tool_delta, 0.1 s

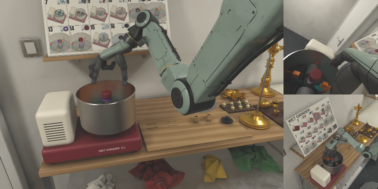R -136 302 775, -13 99 -4, -99 -13 2, 103, tips 20 -4 149, 30 116 152, 8 120 150, -13 48 80. Base. Camera 562, -1 43 90, 100 3 0

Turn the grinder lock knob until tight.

R490512504501498488484t500511500i501495498m500490500r500500500 B500500500
